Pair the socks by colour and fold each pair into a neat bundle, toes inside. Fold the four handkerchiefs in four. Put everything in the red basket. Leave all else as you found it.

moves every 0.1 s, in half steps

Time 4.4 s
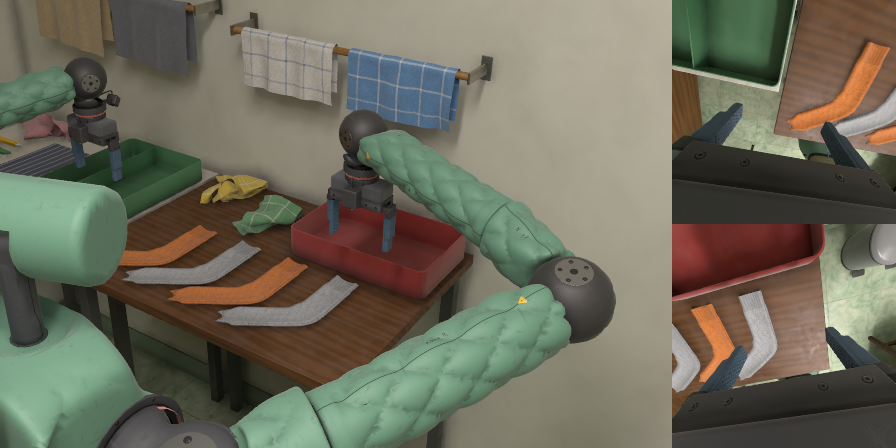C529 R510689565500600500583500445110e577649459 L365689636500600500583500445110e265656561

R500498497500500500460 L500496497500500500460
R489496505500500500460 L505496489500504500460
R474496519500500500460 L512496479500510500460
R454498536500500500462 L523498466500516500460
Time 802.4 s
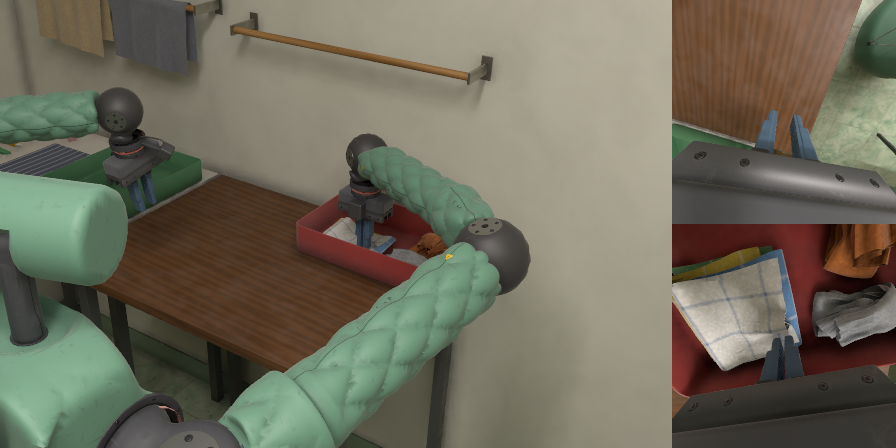C529 R514718610500600500583500445004e556651490 L401686592510598514446518418020e272644564

R500504497
R499508496
R500510497
R500508497
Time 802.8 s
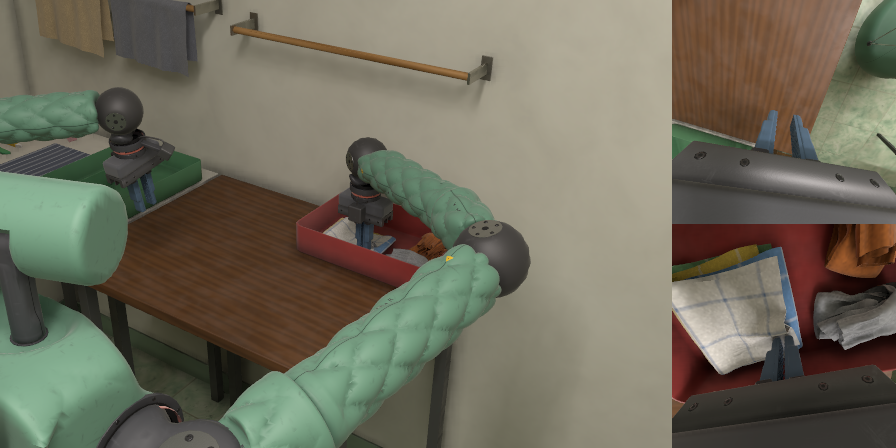C529 R514721610500600500583500445004e556652490 L401686592510598514446518418020e272644564

R499506498
R499506496
R499506496
hold
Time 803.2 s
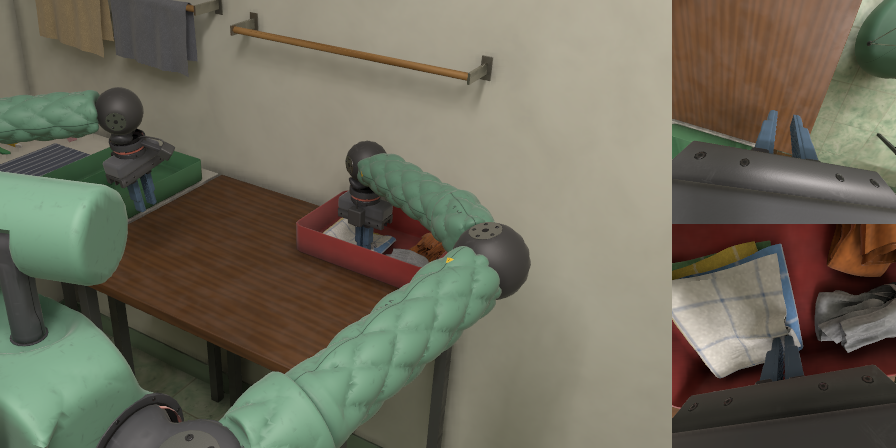C529 R514722609500600500583500445004e556653490 L401686592510598514446518418020e272644564

R500500497
R498498497
R495498494e491502509
R494498492500500500497
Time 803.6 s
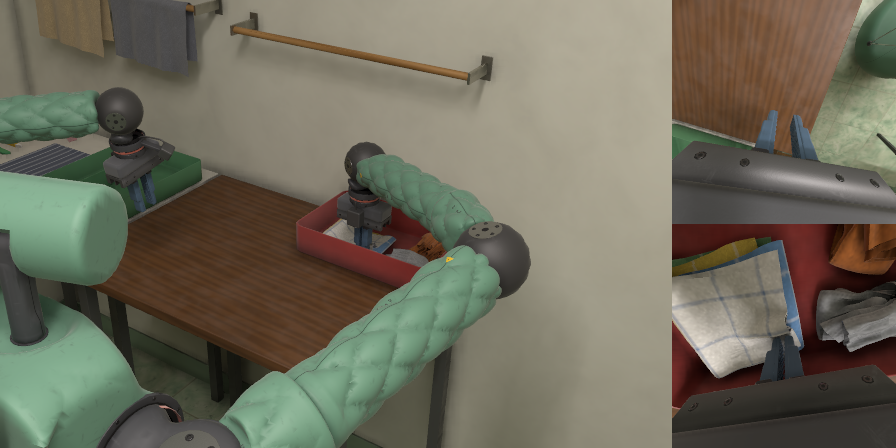C529 R513723609500600500583500445004e556653490 L402686592510598514446518418020e272644564

R494496492
R493496490
R493496490500500500506
R493498490
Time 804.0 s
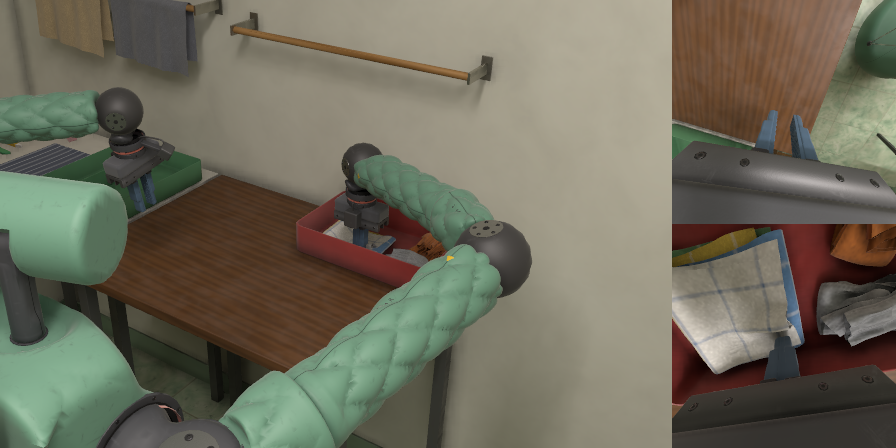C529 R511723608500600500583500445000e556652489 L401686592510598514446518418020e272644564

R494496492
hold
R500496497
hold
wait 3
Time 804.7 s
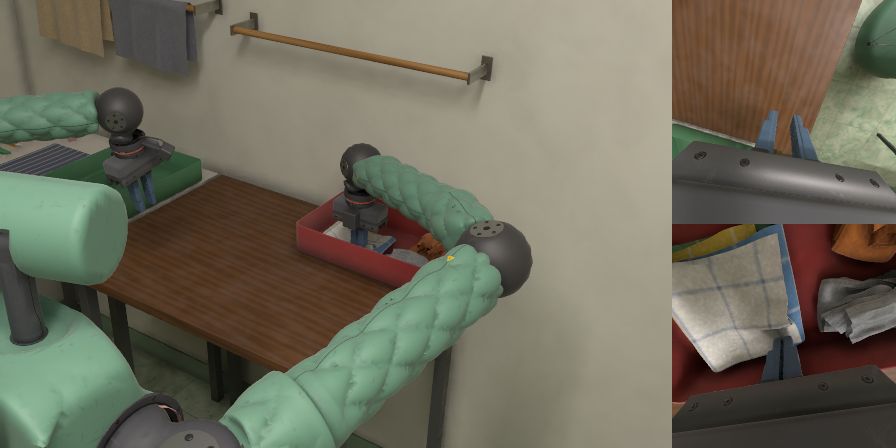C529 R511723607500600500583500445002e556652489 L401686592510598514446518418020e272644564

R500486497
R500474497
R502462499
R503454498
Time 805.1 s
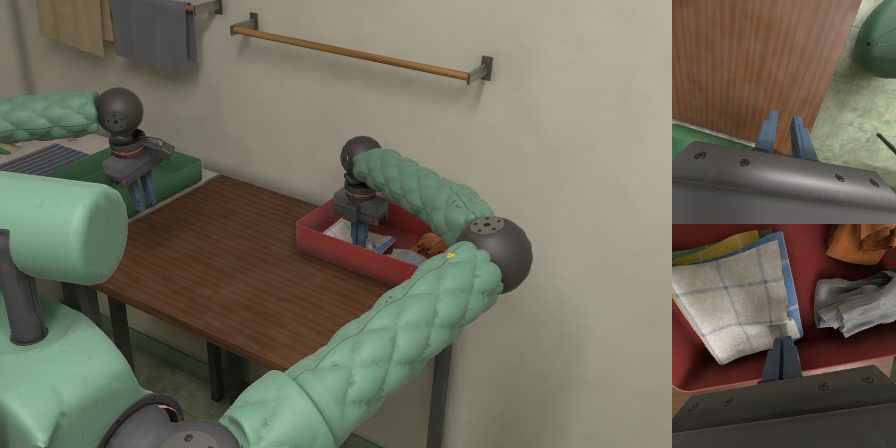C529 R511717607500600500583500445002e556650489 L401686592510598514446518418020e272644564

R504450499
R506450498
R510450497
R515448497
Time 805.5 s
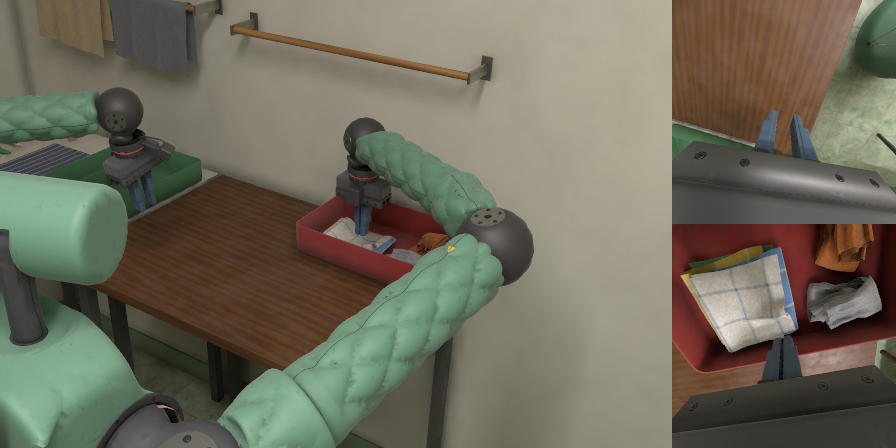C529 R513707607500600500583500445002e556646488 L401686592510598514446518418020e272644564

R518452494
R523454494
R526454491e494484499
R526454491
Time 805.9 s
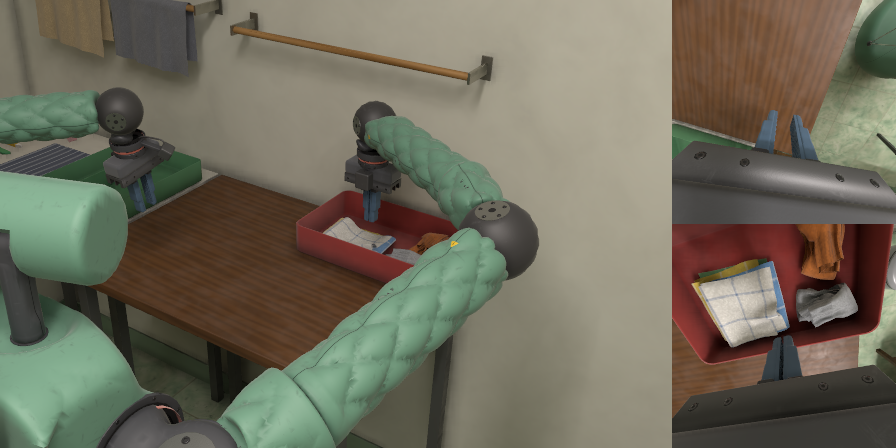C529 R517698606500600500583500445002e556642486 L402686592510598514446517418020e272644564

R523456488
R525460487
R528460484
R532462482
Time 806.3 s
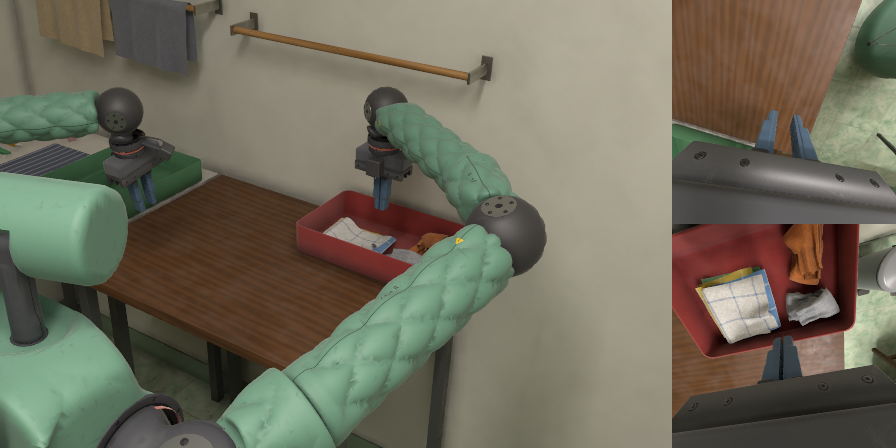C529 R522691605500600500583500445002e558638482 L401686592510598514446518418020e272644564

R532464479
R532464479
R526472481
R521480485
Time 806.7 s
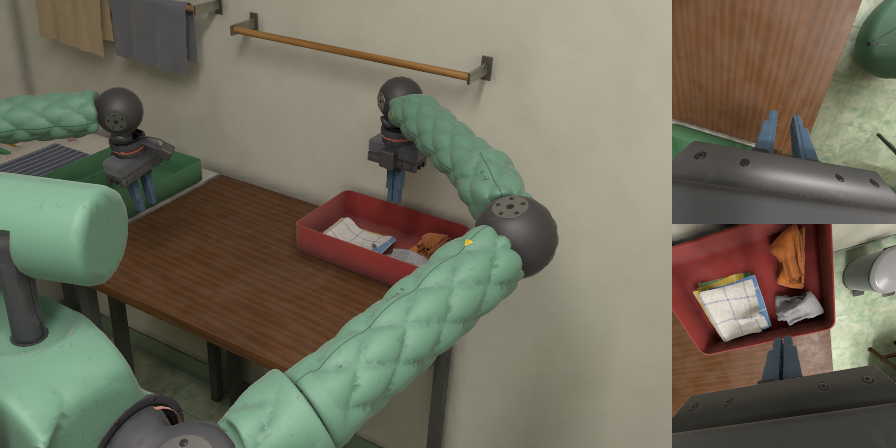C529 R529685601500600500583500445002e561636478 L401686592510598514446518418020e272644564

R511488492
hold
hold
hold
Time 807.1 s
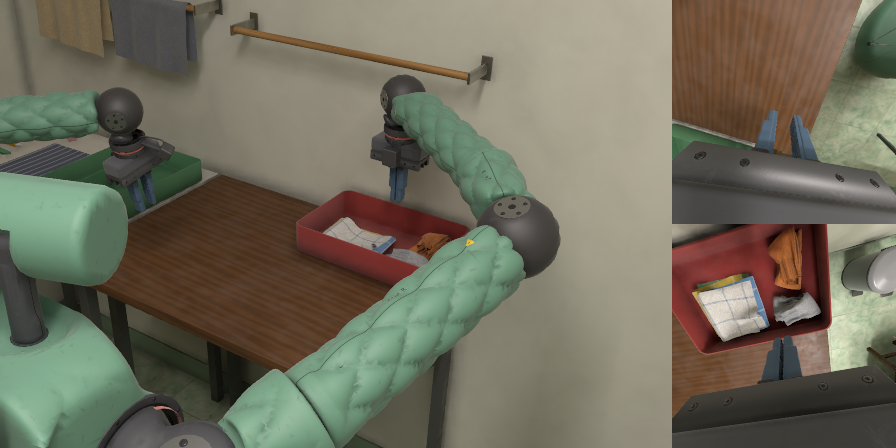C529 R530684600500600500583500445002e561636477 L401686592510598514446518418020e272644564

R503494480500500500540 L500496497500500500540
R505490462500500500540 L500496497500500500540
R506482444500500500540 L502496496500500500540
R508480430500500500540e528488453 L501496494500500500540
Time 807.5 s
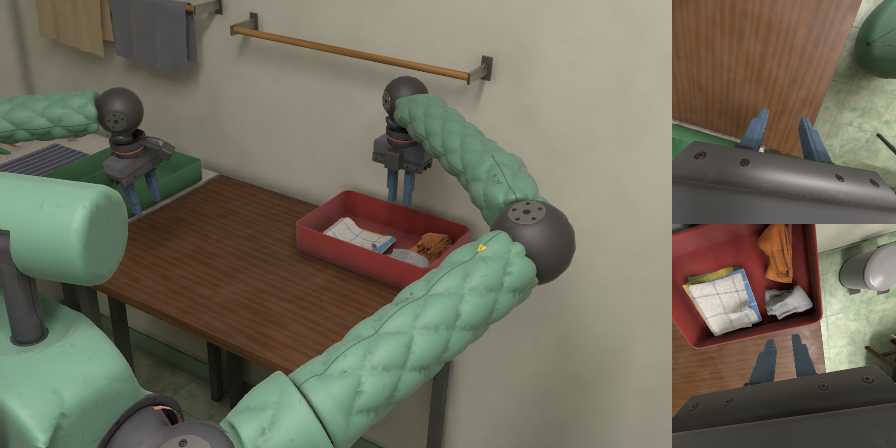C529 R530682592500600500583500445033e565635472 L402686592510598514446517418054e272644564

R507478424500500500540e530490449 L500496497501500502540
R507478421500500500540e531496448 L499496498501500502540
R505484422500500500540e530502449 L500498497500500500529
R507488424500500500540e529502447
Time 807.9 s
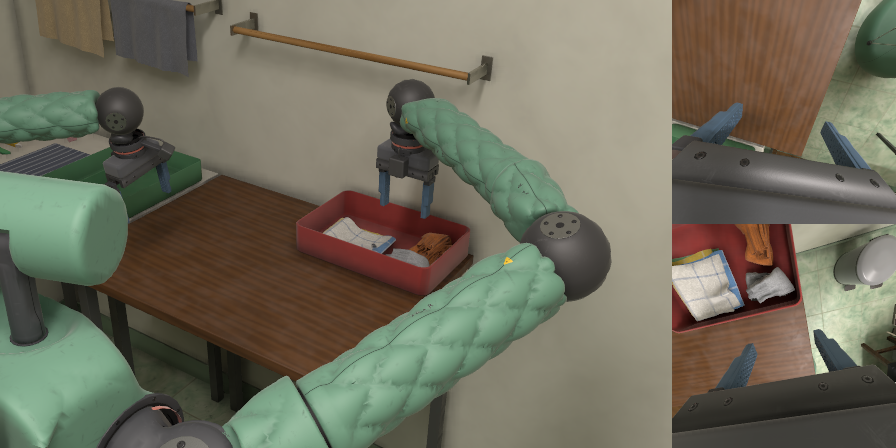C529 R532679577501600500583500445090e572632458 L401686592510598514446517418110e272644564

R508488423498502501530e527502448
R507490421e526504447
R505494422498504501500e525506445 L500496497
R504496420500506500500e523506446
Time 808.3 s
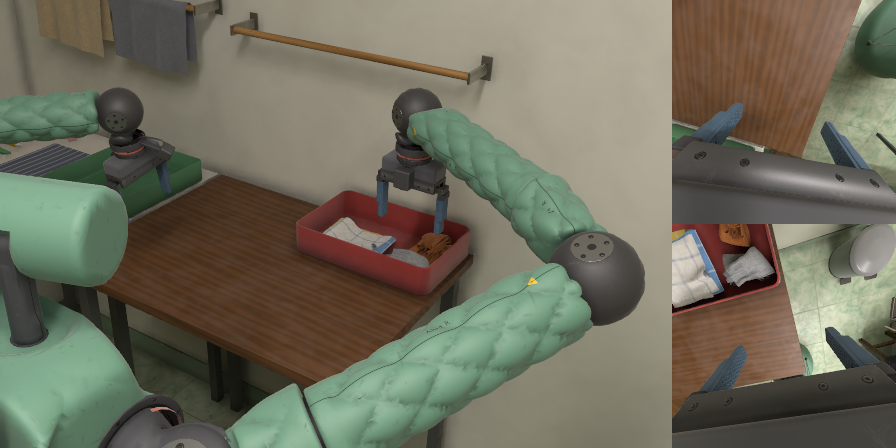C529 R533678561500600500582500443110e578631445 L402686592510598514446517418110e272644564

R504492420500508500500e523506444
R504494420500508500500e522508445
R504496420498508501500e519508444
R505496422498506501500e518508443
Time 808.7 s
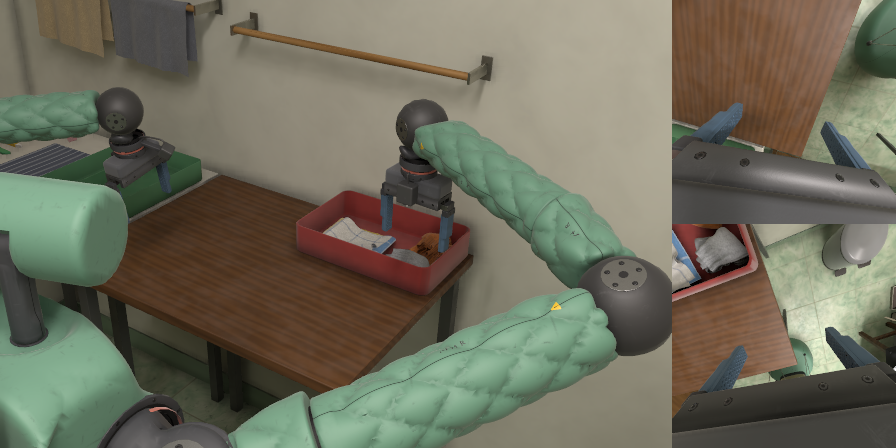C529 R534677545500600500579500439110e583632431 L402686592510598514446517418110e272644564

R504494420500506500500e517508441
R503496419500506500500e515508439
R501496420498506501500
R504496420498508501500
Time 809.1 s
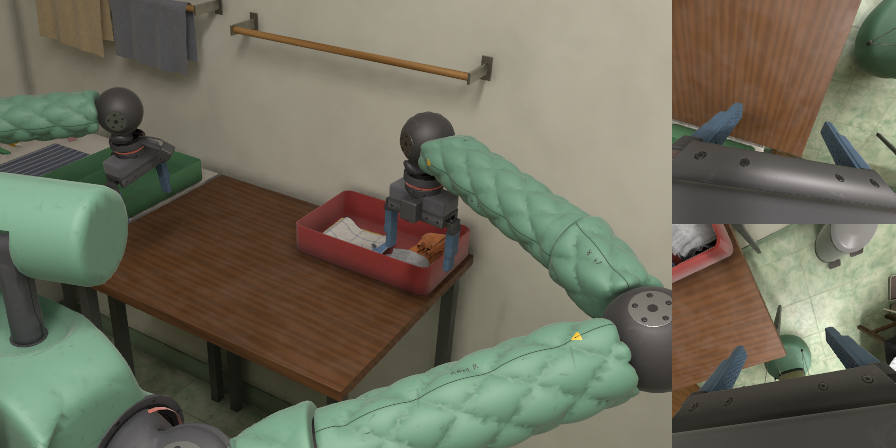C529 R534676529500600500576500435110e586633416 L401686592510598514446517418110e272644564

R503496419500508500500
R503498422500506500500
R502498434500506500500
R500498453e503504466
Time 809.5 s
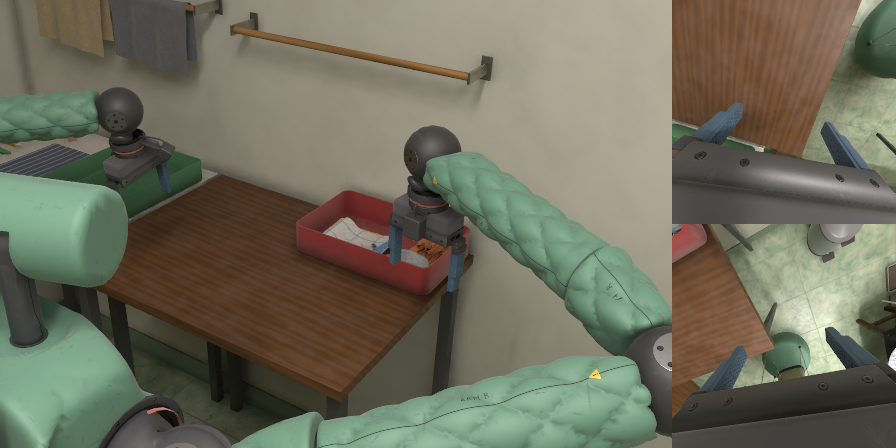C529 R535676516501600500573500432110e589636403 L402686592510598514446517418110e272644564

R500498473e501502484
hold
hold
hold
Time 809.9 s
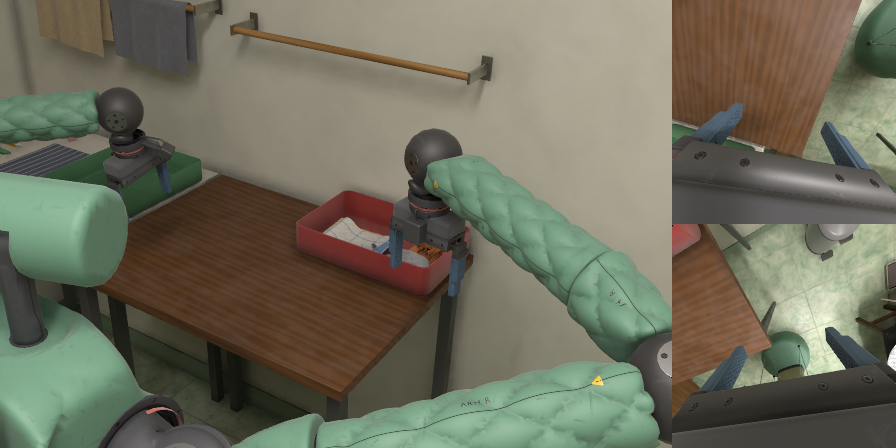C529 R535677513500600500573500431110e589636400 L402686592510599514446517418110e272644564

hold
hold
hold
hold
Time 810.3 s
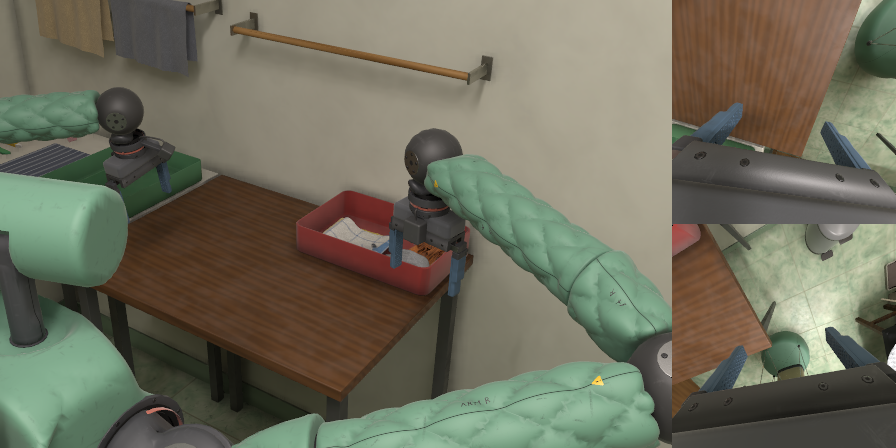C529 R535676513500600500573500431110e589636400 L402686592510598514446517418110e272644564

hold
hold
hold
hold
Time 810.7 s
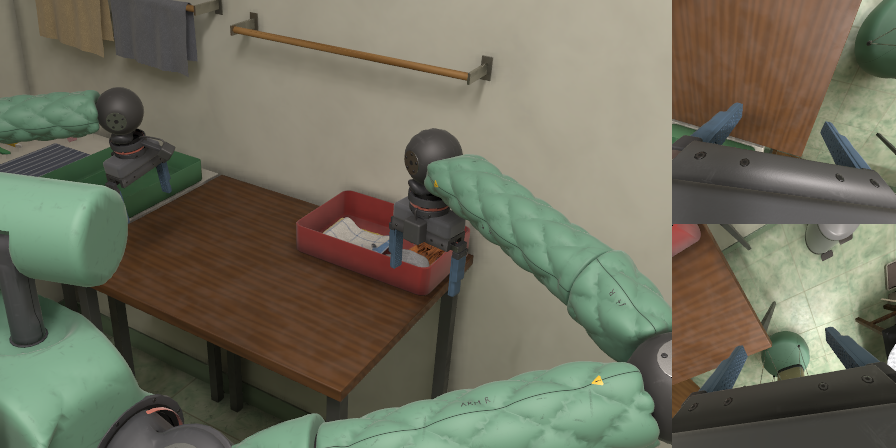C529 R535676513500600500573500431110e589636400 L402686592510598514446517418110e272644564

done
